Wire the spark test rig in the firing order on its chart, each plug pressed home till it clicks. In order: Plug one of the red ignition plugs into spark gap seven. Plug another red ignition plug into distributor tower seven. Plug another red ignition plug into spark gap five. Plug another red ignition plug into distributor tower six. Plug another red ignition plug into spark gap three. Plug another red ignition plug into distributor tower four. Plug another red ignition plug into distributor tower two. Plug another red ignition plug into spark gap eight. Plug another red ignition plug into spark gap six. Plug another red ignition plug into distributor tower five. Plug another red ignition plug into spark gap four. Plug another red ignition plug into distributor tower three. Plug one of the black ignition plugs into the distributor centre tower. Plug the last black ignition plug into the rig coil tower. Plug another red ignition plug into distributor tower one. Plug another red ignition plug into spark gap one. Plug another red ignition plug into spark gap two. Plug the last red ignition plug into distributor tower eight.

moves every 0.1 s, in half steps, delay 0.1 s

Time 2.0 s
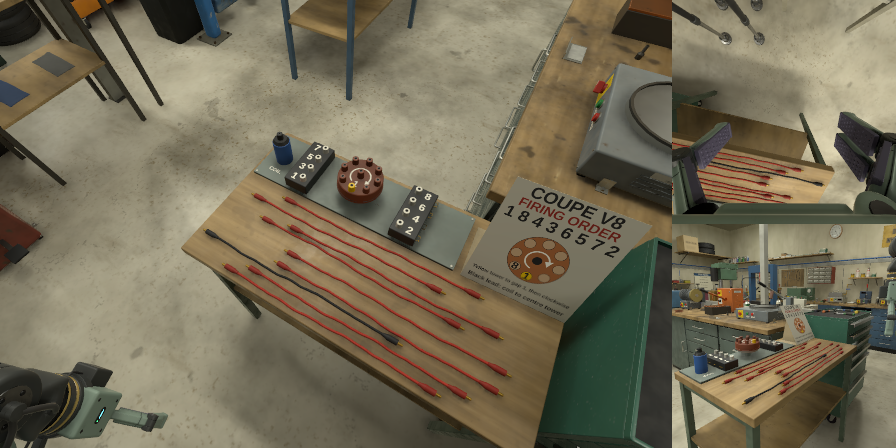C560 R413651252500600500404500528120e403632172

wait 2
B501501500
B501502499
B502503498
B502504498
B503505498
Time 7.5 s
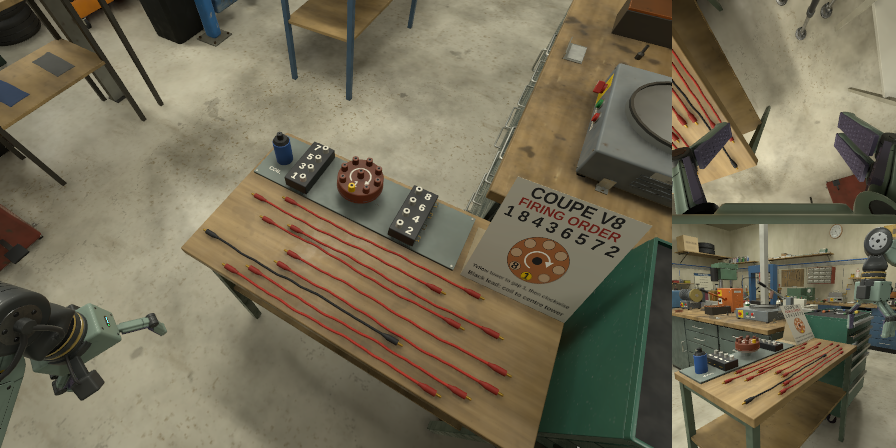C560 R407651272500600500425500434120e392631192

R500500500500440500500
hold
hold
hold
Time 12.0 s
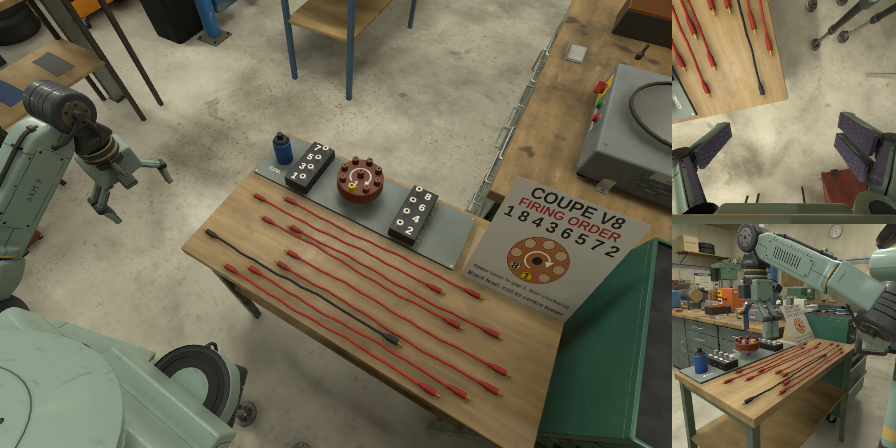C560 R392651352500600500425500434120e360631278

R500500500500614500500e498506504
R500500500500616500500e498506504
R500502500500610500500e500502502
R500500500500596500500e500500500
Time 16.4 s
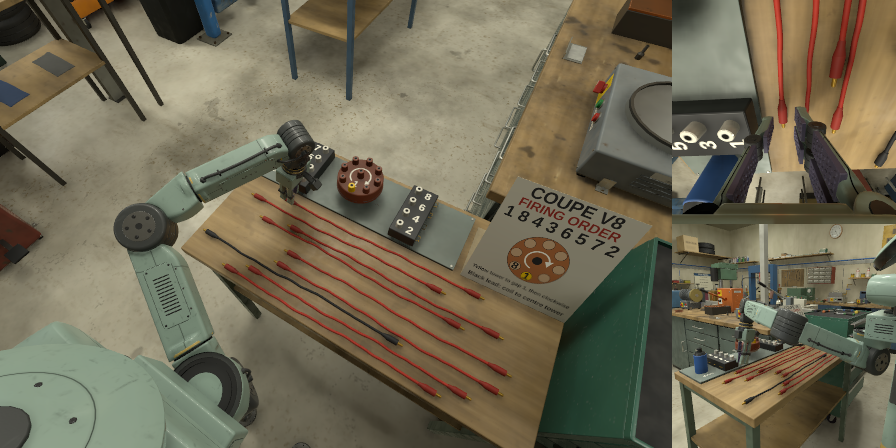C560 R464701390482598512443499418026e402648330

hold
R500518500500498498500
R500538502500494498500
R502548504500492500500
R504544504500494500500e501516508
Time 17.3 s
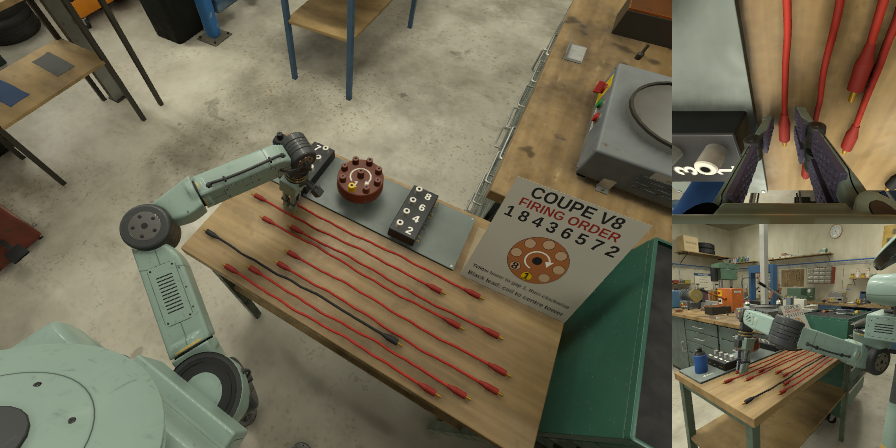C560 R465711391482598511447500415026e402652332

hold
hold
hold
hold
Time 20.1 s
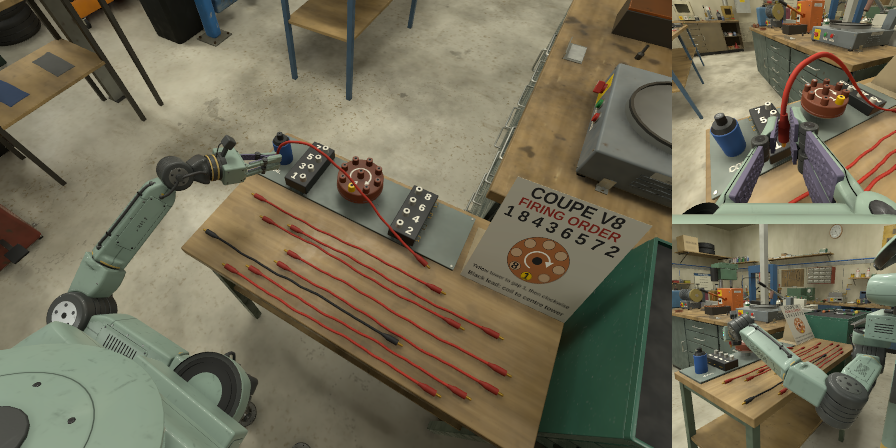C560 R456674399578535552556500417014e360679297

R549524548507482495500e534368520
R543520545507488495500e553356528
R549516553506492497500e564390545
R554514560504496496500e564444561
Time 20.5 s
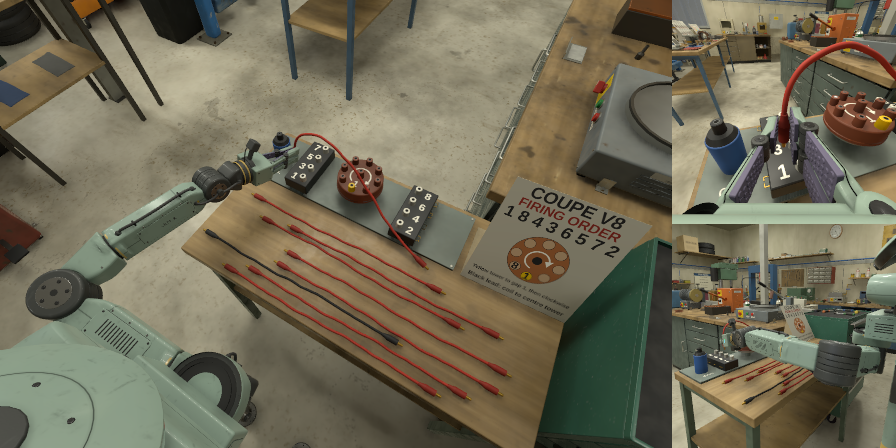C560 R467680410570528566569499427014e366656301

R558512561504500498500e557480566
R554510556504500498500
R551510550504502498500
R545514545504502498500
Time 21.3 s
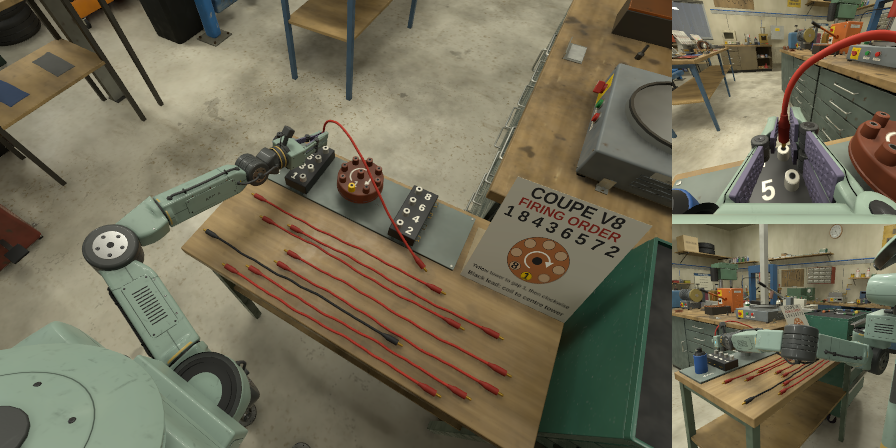C560 R487686430571521567569500427014e385656322

R500504500500500500500
hold
hold
hold
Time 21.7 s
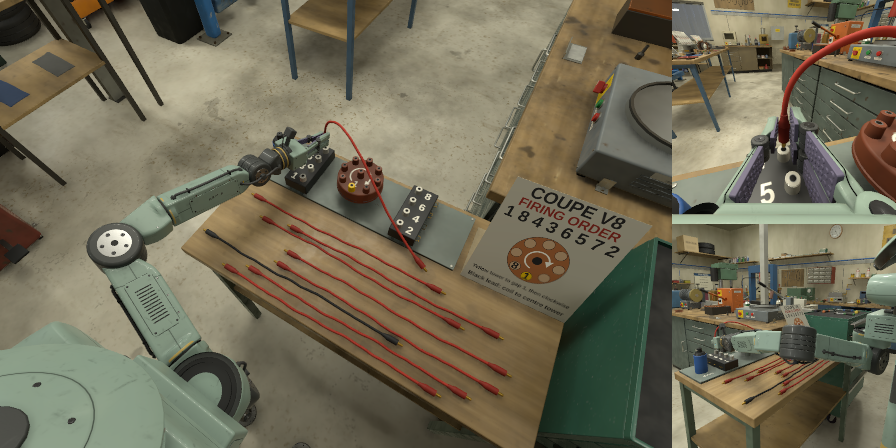C560 R487687431571521567569500428014e385656323

R502504500502500498500
R502510500502500496500
R500514500
R500514500
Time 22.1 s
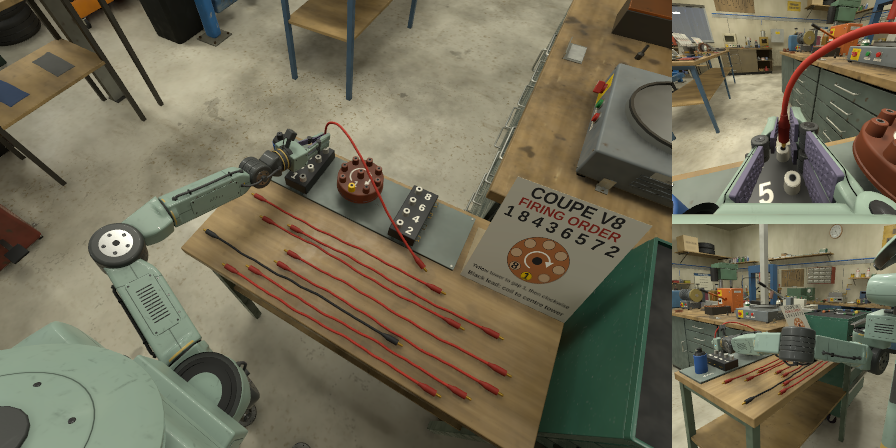C560 R487688431571519568569500427014e385657323

R500514500
R502518500e498516504
R502522500
R502524500
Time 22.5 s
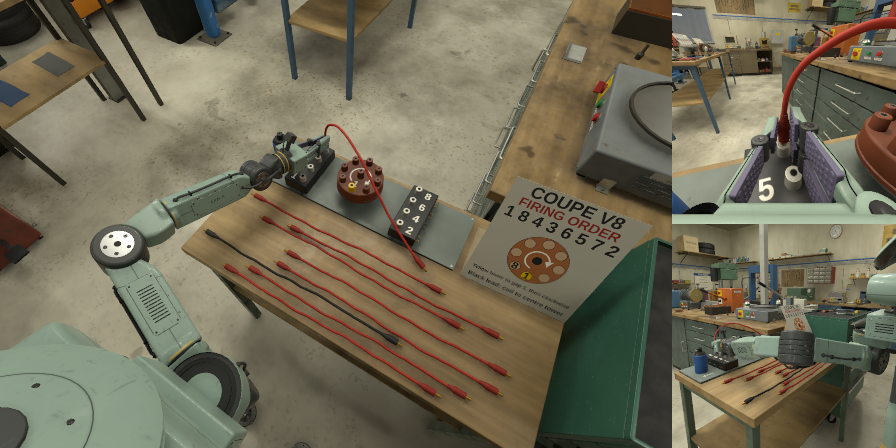C560 R487691431571519568569500428014e385659323

R500526500
R502528500
R502522500
R502506500
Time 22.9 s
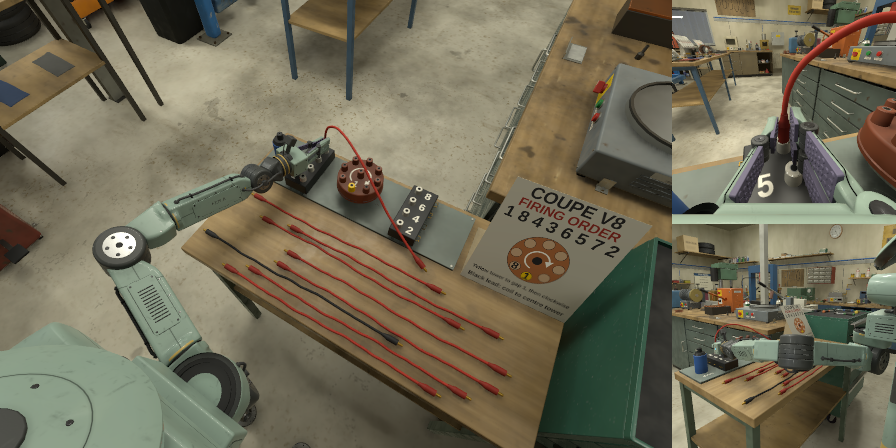C560 R487692431571517568569500428014e384662324

R502502500
R502498500
R502496500
hold
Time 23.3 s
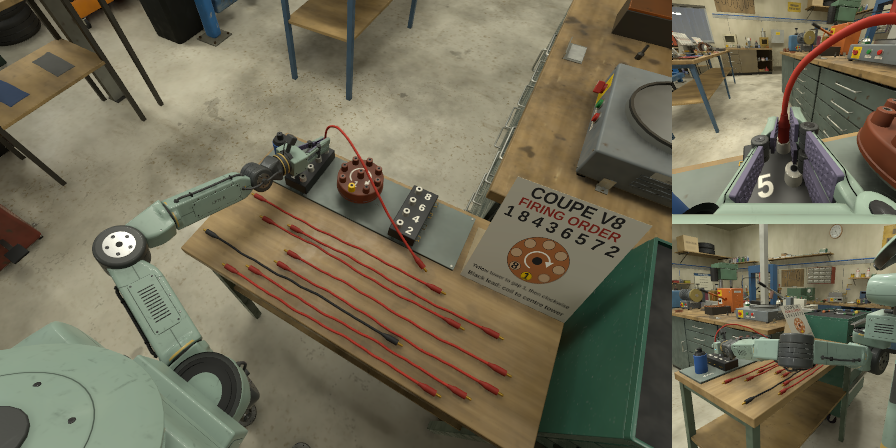C560 R487692431571519568569500428014e384661324

hold
R500496500502500500510
R500496498502500500507
hold
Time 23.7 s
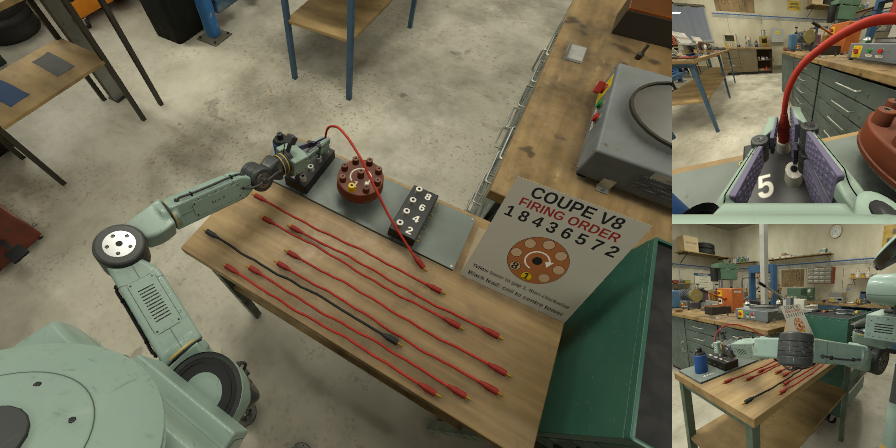C560 R487692431571519568569500428016e385660324

hold
R491502493
R478496480
R462482462
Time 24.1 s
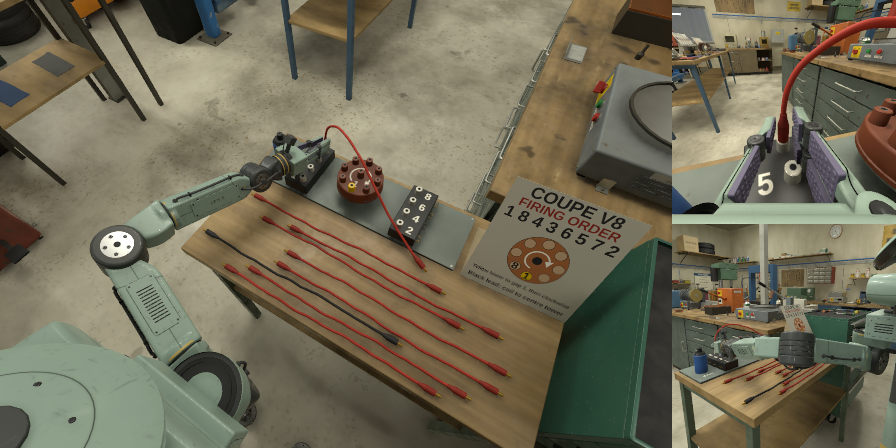C560 R486692430571519568569500428021e384659323

R445466446
R444442444500508498506e434532437
R449414452500520498500e435596453
R461392470502534496500e463622488
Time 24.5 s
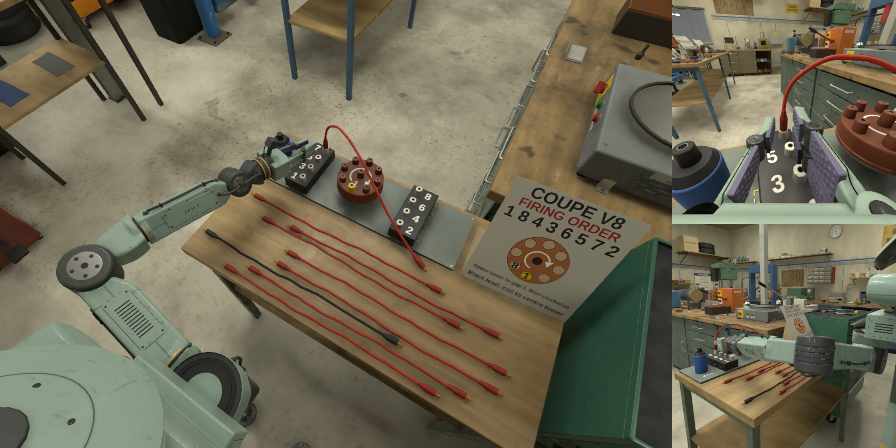C560 R475682419573519565566500425025e373659312

R469386489504540496500e503606526
R485402494503540494500
R494434497502530496500
R498456500502518496500
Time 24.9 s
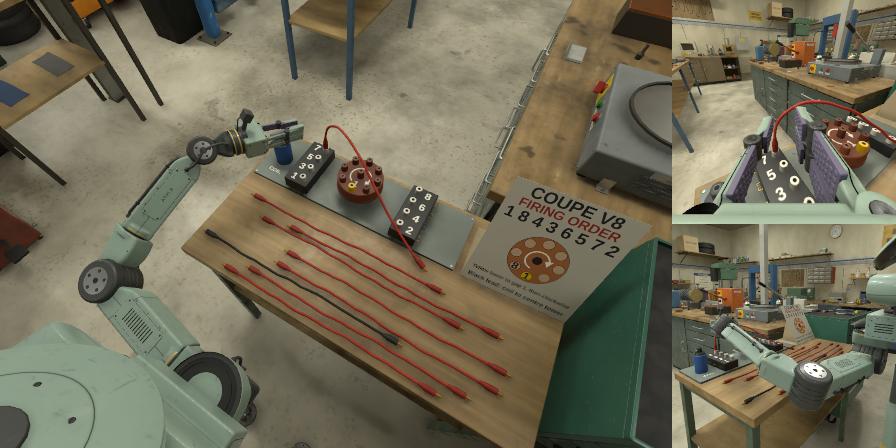C560 R470661416588516544545500411027e371678314

R498476500500510498500
R500490500
R500496502
hold
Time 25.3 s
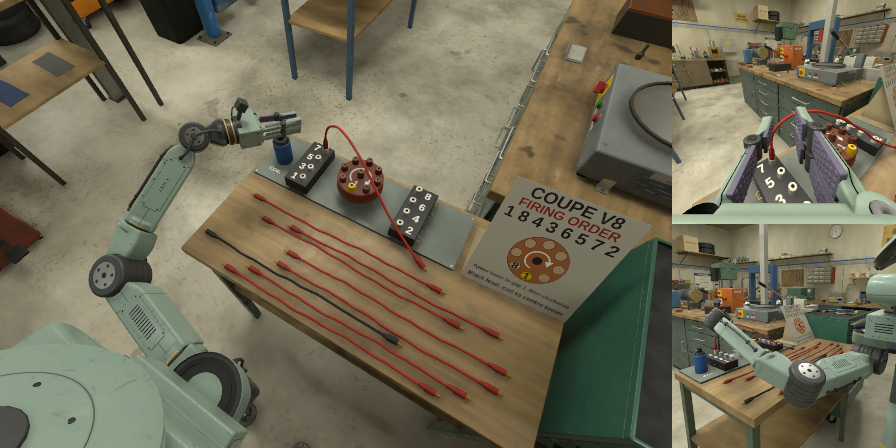C560 R469656416591515538539500408027e374679318

R500500500
hold
R500498500502500498500
R506490505504500498500
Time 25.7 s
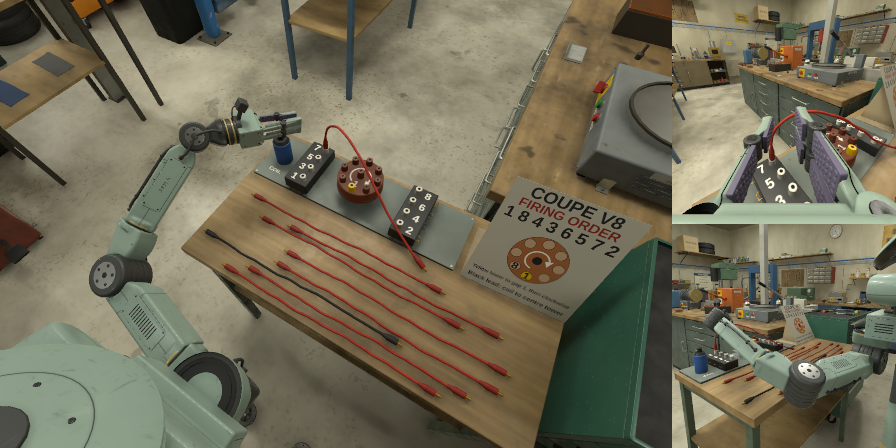C560 R469656416591515538539500408027e374680318

R515476512510498499500
R526458517516498498500
R536440524525496495500
R543424529531494491500
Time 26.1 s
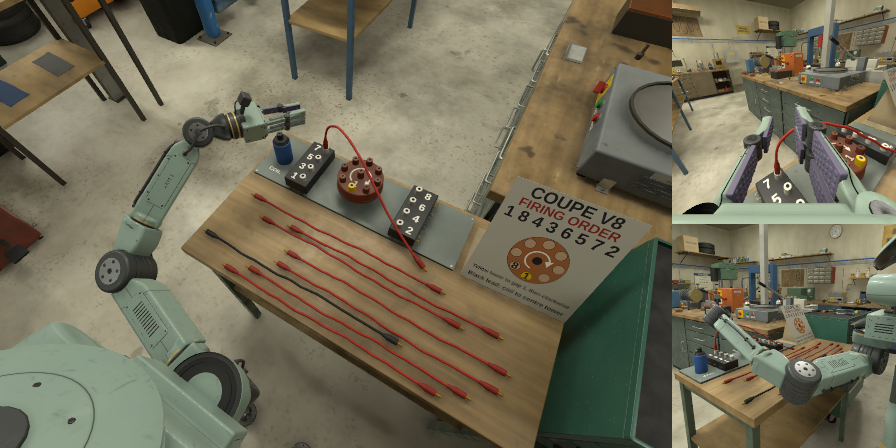C560 R473649419591509540540508409027e377679321

R549408529535492490500
R557388528542490486500e557506548
R560374527546486485500e567506551
R558364522547484479500
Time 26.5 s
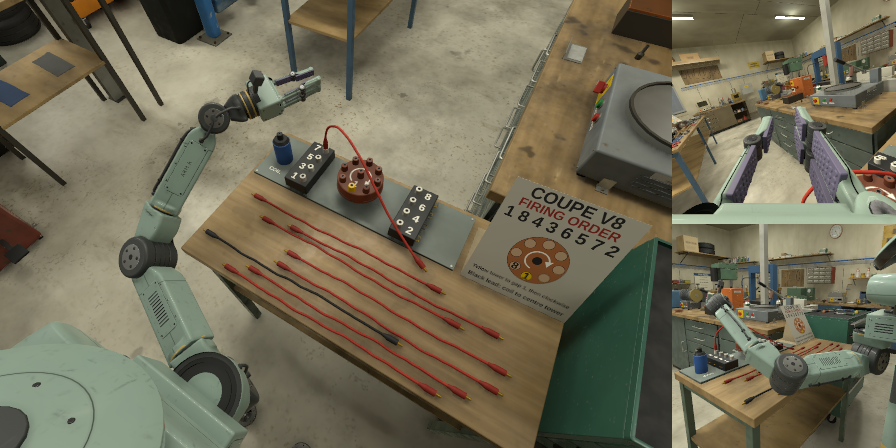C560 R485628425588490546547528416027e387679329

R553358516547482475500
R547352511547478471500
R537358508546474469500e600508545
R530366503542472466500e612514542
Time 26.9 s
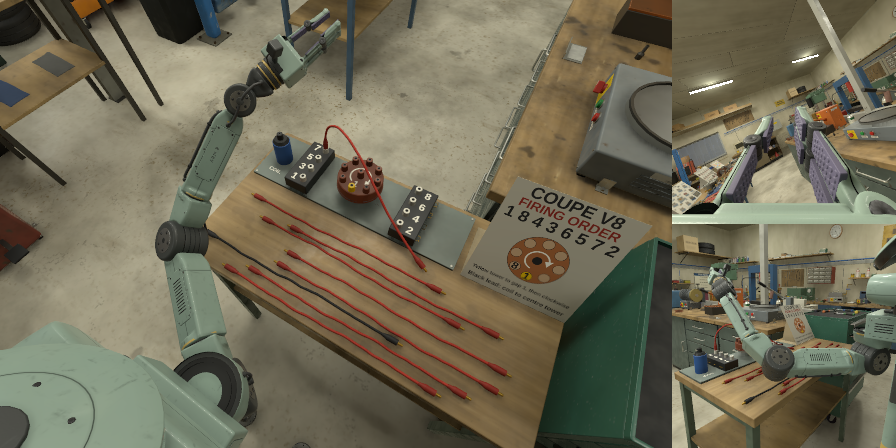C560 R496598428577458548563543436027e404679339

R522380504536470464500
R514394503530468461500
R506414505524466460500
R503438508518464462500
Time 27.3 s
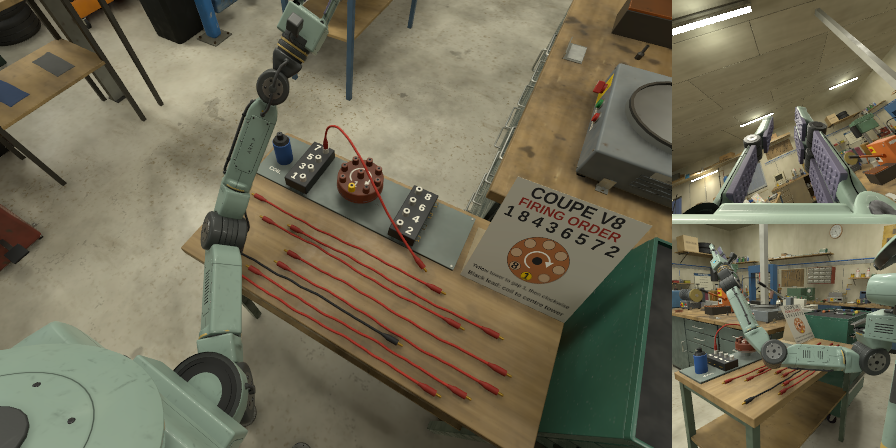C560 R500573429552430549585536462027e428680346

R505462513510464465500e614506504
R506482515504466466500e611506494
R512500517497466470500e608508485
R518518516495468475500e598508482
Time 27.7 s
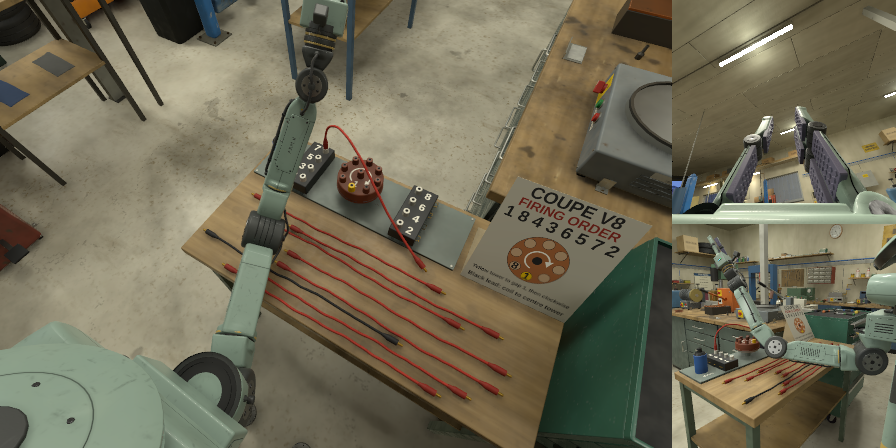C560 R501566431520418553598515487027e452681346

R523528514490472479500e590506482
R527536511488474481500e587504477
R531540509488476485500e575506474
R532540505489480489500e565502477
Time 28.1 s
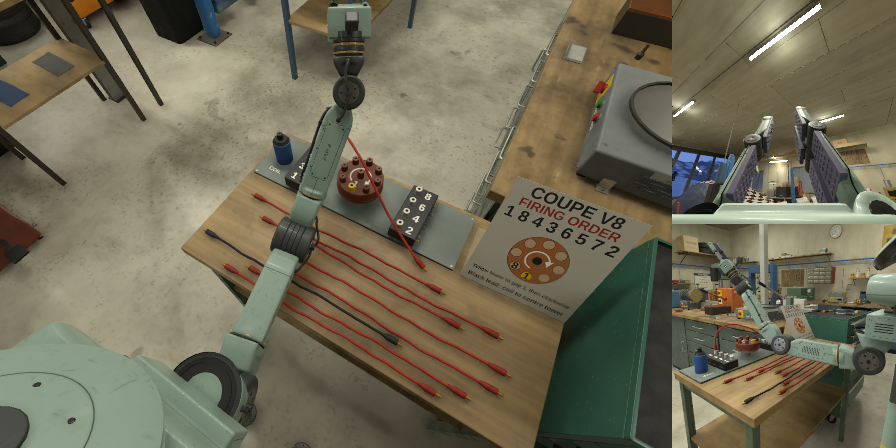C560 R506572434497421561600501506027e471682341

R528536503489484491500e551504477
R524530501491488493500e538502482
R518522500492492497500e528504485
R510514501494494497500
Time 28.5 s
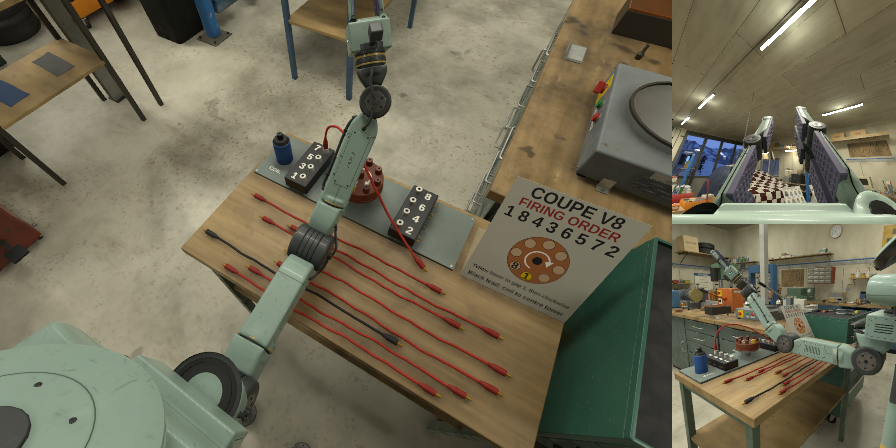C560 R512579434486426566599497517027e482683337

R506506501
hold
hold
hold
R498498498
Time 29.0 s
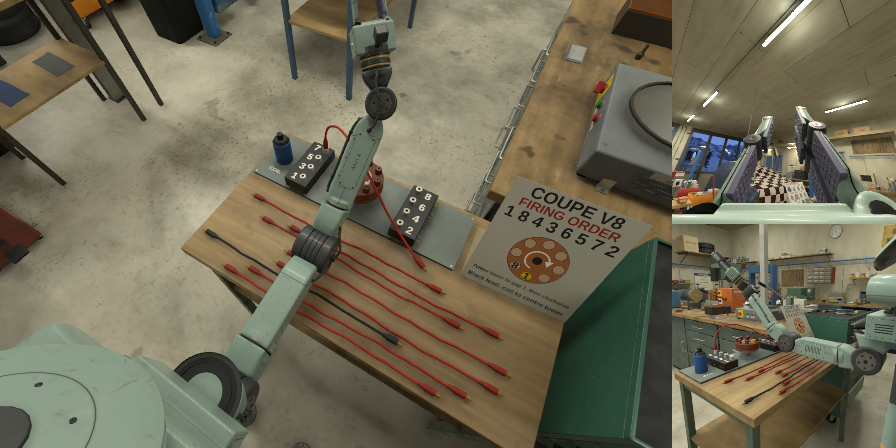C560 R513581435484427567598496519027e485683335

R497494492500500496500
R496488483499498490500
R493482471498496484500e534488482
R490478461496496477500e547486471
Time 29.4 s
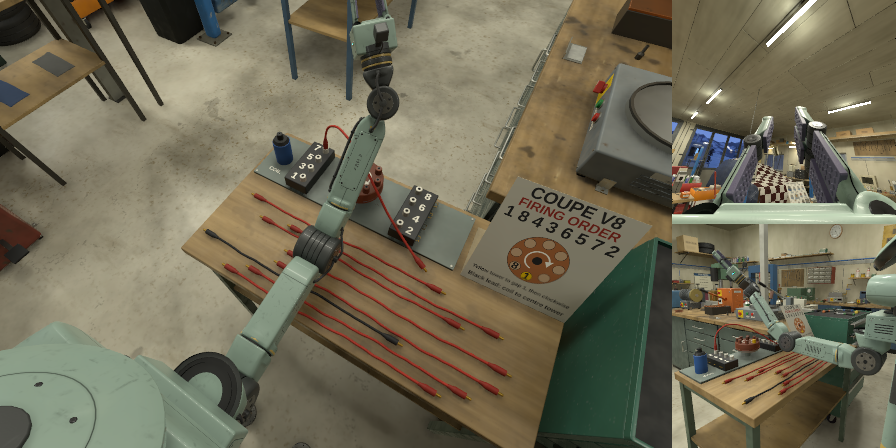C560 R512579432480429567598492520027e486682334

R487482454495496471500e552482467
R483492454490494467500e554478462
R481504452484492462500e561470452
R481518450476494457500e567470439
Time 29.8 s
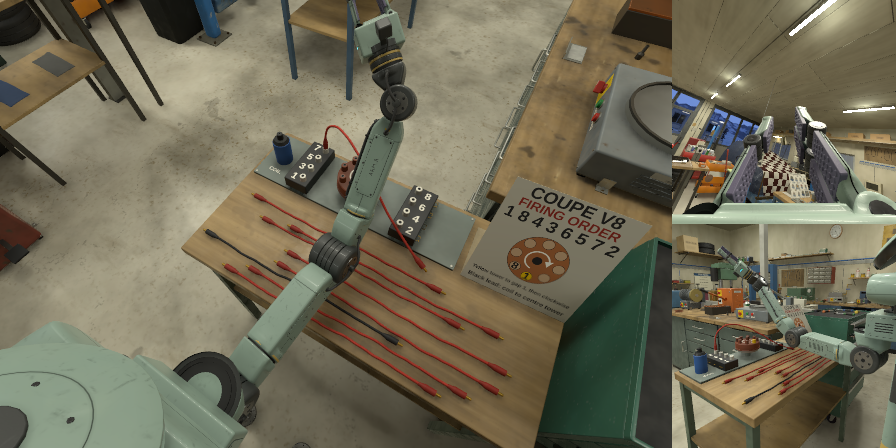C560 R509576423464439570593473524027e496679327

R489544455468496456500e570468431
R497568457460496458500e569466423
R511592457454498459500e565466417
R529616455446500460500e563460404
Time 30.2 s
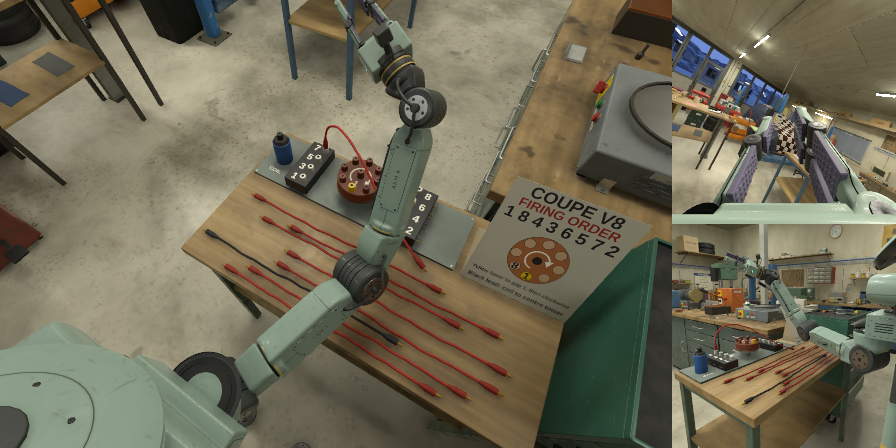C560 R506587413448472581581454536027e510673313

R546634451439504465500e555462403
R565648439435508471500e549462401
R576652428434510477500e539468404
R586652415433512483500e530468405
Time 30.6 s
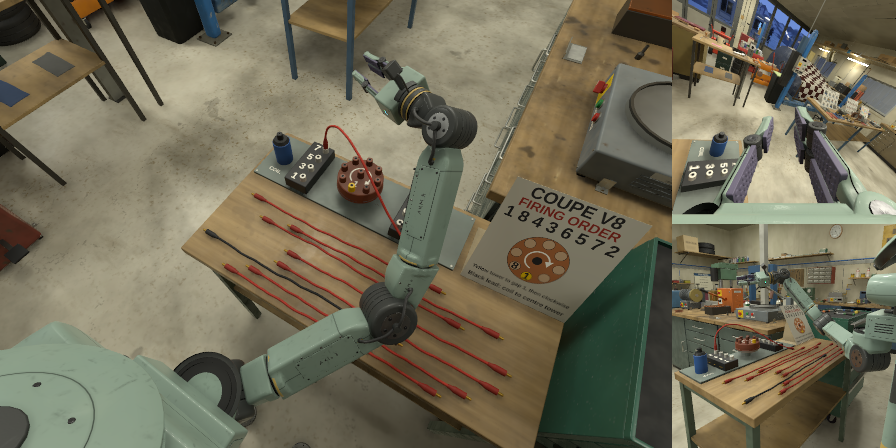C560 R517616401451520585573457553027e522667292

R587644405433514489500e520468408
R586632397436516493500e513470415
R580618394442516496500e508476422
R567598399450516499500e505480436
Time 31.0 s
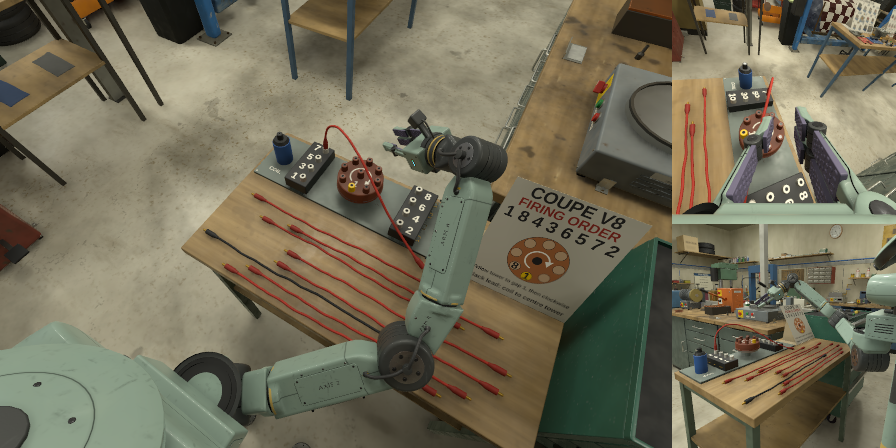C560 R535646380462560571578480559027e527662271

R554580409458514499500e502482448
R540560424466512500500e499484458
R528542445476508501500e499488474
R516524465486504502500
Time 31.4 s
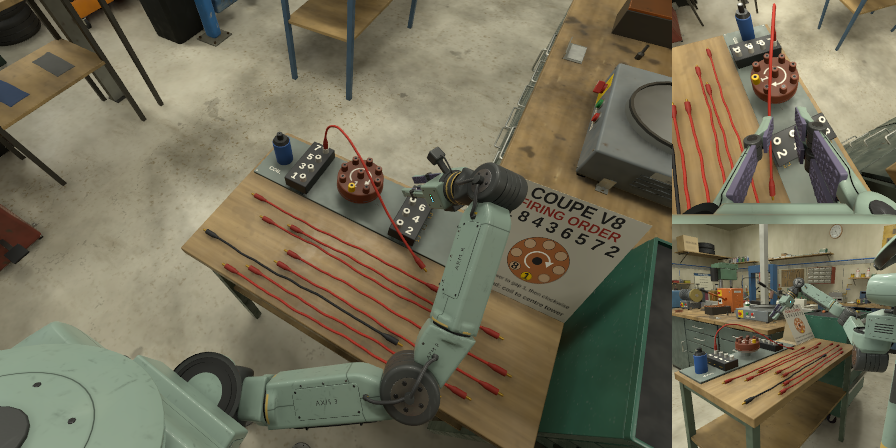C560 R545662362467577555584497554027e528659259

R505510487
R502502496498500500500
hold
hold
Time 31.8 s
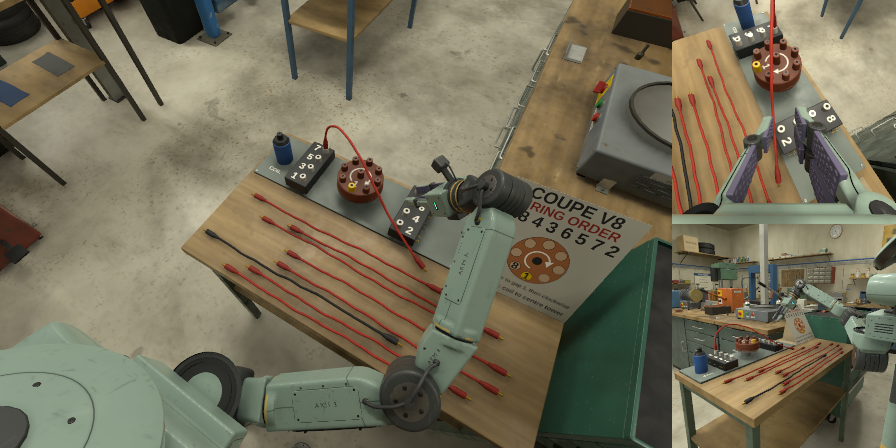C560 R546664358467579552585500553027e528658256

R503508490491500493500
R508518479481498486500
R514530465470496479500
R521548454459496471500
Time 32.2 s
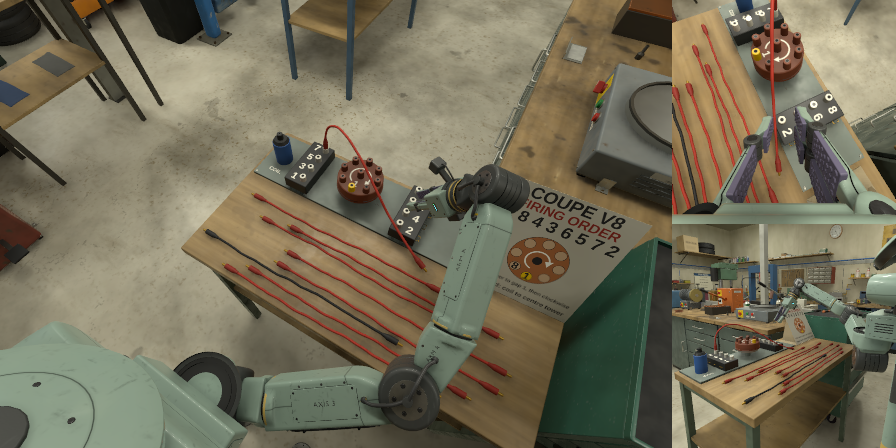C560 R547667355472585545584499554027e527656257

R524570444451494467500
R522588444453490467500
R519602452461488472500
R516602467470490477500
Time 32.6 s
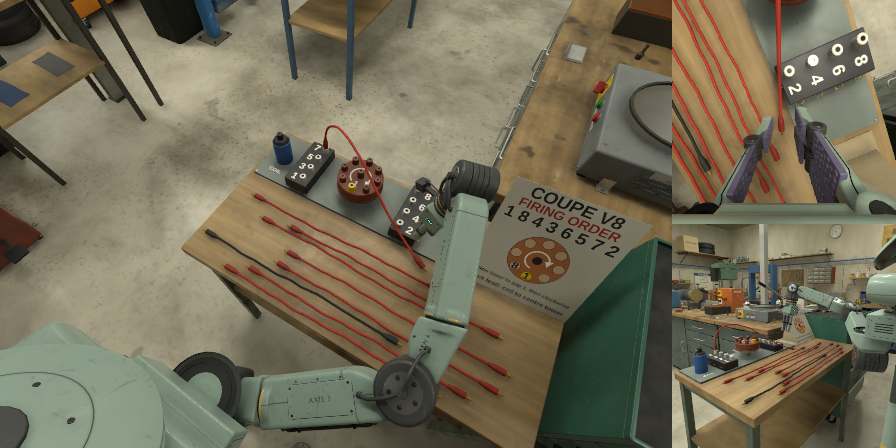C560 R552683344492599512581500559027e525651257

R508580483
R501554494494498495500
R500530498
R500514500
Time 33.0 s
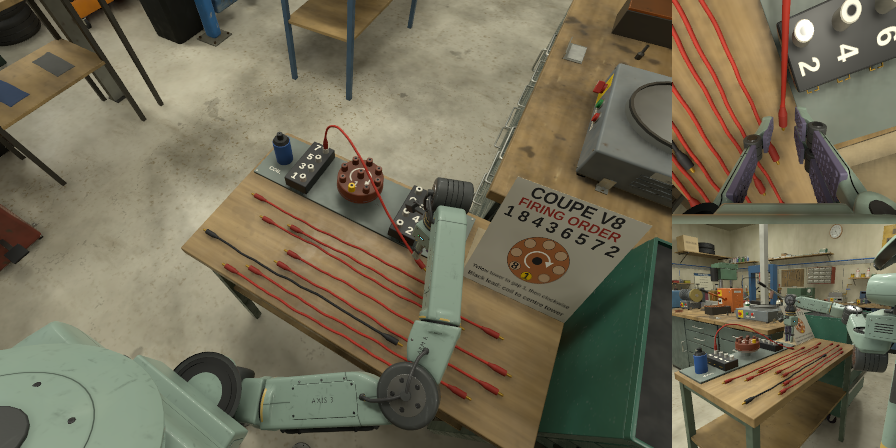C560 R553699341499600501579500562027e526655255

R500506500
hold
hold
hold
R500516498504500504500
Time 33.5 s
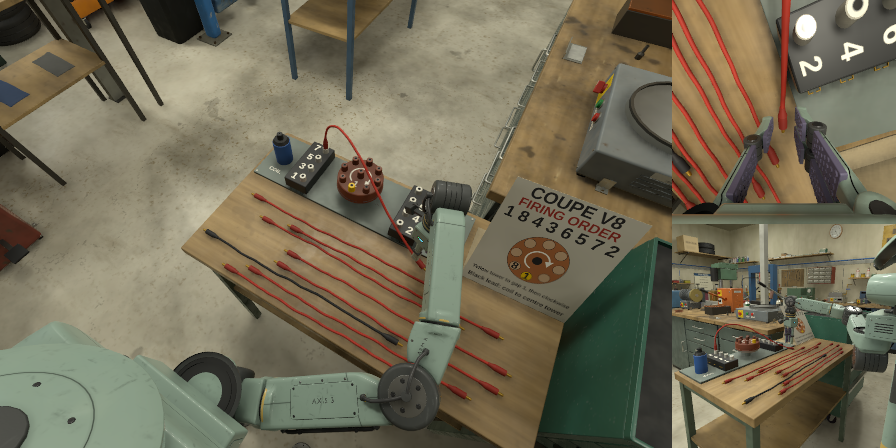C560 R553700341499600502579500562027e527656255

R500532496507498507500
R500542496509498507500
R498536498509498507500
R500526498
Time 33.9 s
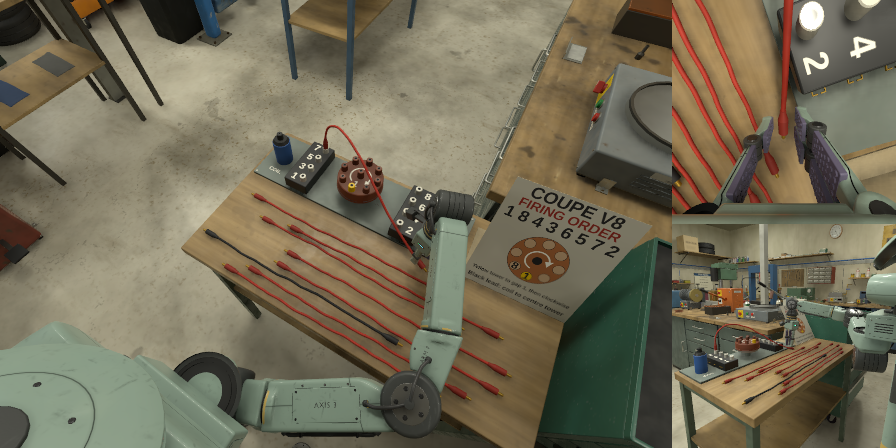C560 R553705340495600506578500562027e528660252

R500514498502500502473
R500506500
hold
hold
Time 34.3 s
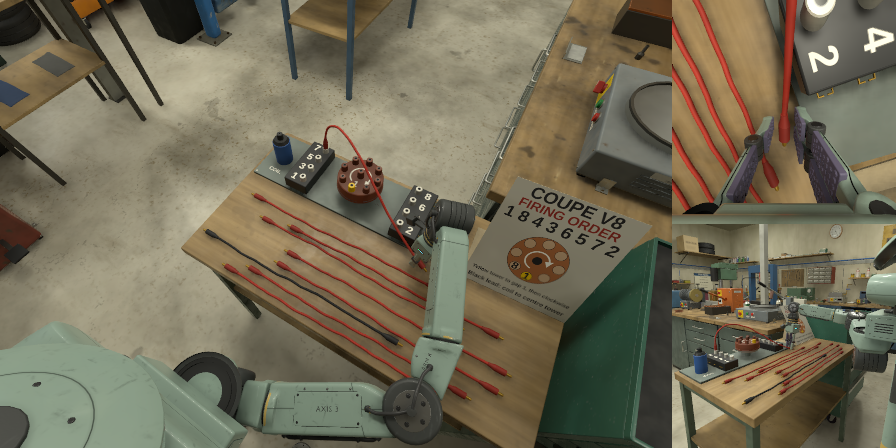C560 R553709340493599508578500563023e528663250

hold
hold
hold
hold
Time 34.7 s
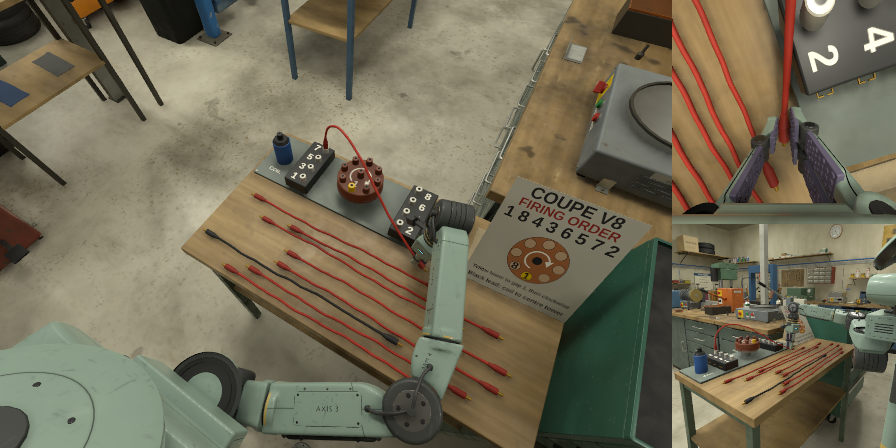C560 R553709340493599508578500563014e529663250

R500478500
R498454500
R493426505502510500500
R487412513504524502500
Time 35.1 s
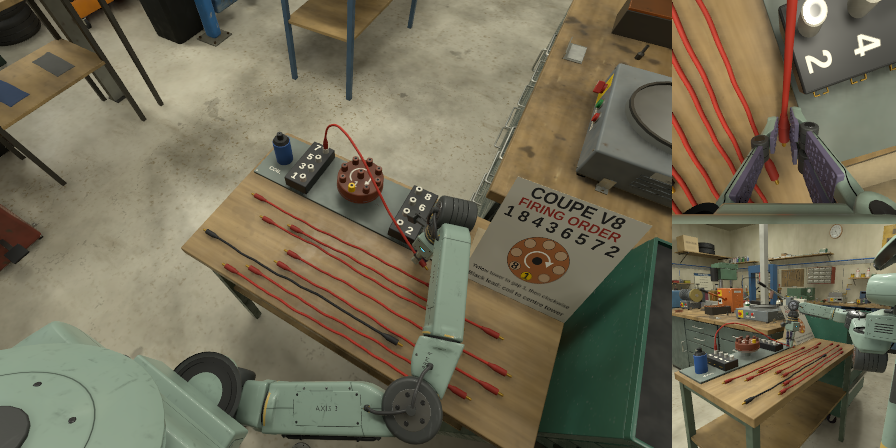C560 R553704340493599508578500563014e528661251

R476420520508540505500
R469436527511554507500
R467454529513560505500
R465462528513560505500
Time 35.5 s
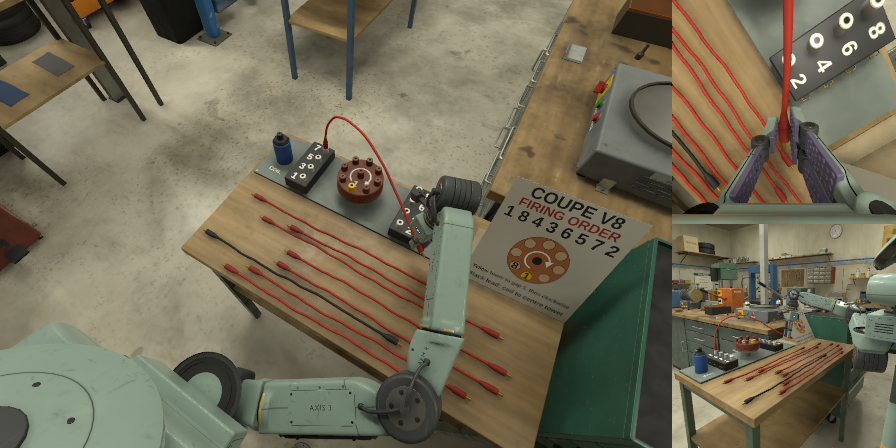C560 R548688344494599516592500539014e526652251

R463464530516558504500e495490487
R463466530518556502500e498496486
R458466534524554499500e499502476
R454466535533552495500e501506474
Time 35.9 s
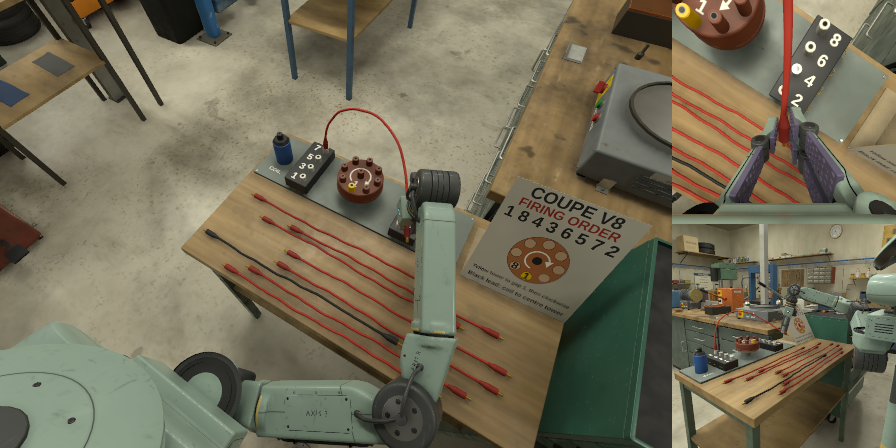C560 R541680350502596528600500496014e524649249

R452468537541544492500e498504464
R452470537545534489500e495500457
R450474537552524483500
R452478537554516480500
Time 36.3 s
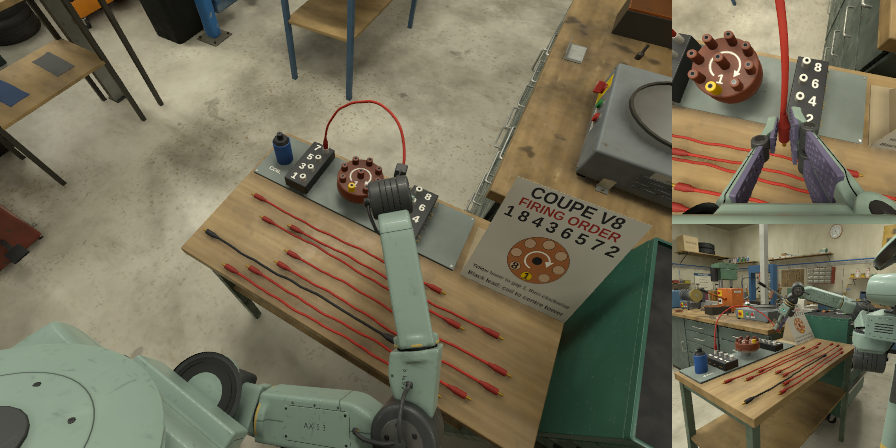C560 R531673359521584550593499463014e523649242

R455482541557508478500
R463486548555504476500
R477496562551502477500
R492504574544500481500
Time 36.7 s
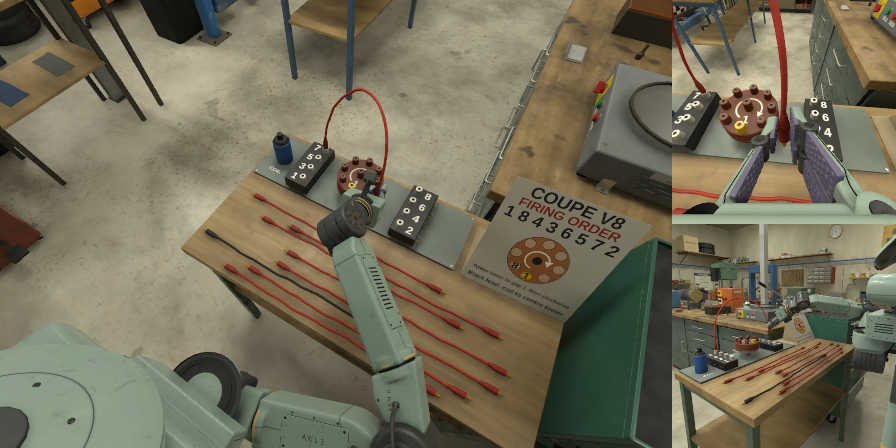C560 R522669368539553576589499455014e523651236

R510512577532500485500
R525518571519500490500
R526524553511500495500
R520528536506500499500
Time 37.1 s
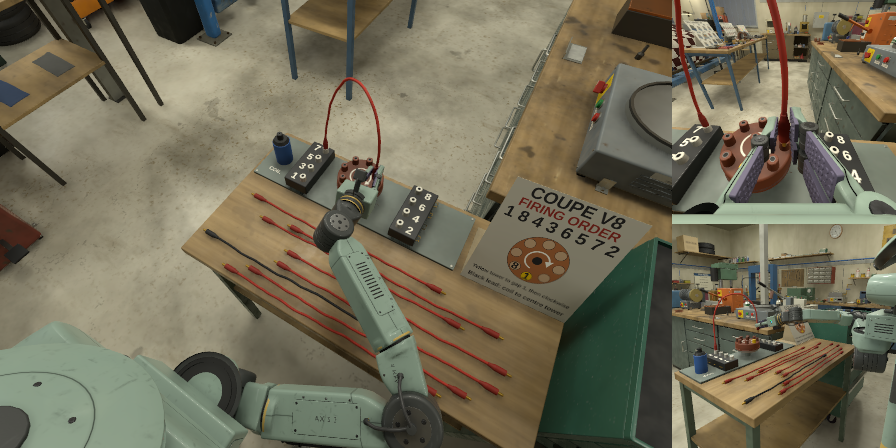C560 R523671384543529586589500455014e528663247

R512522519
hold
hold
hold
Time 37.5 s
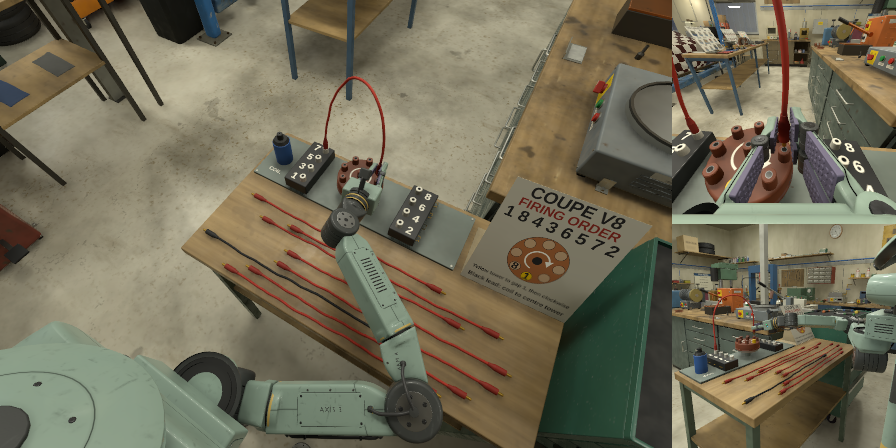C560 R526675388543526586589500455014e530669251

R500502500
hold
R500502500
R500506500502500498500
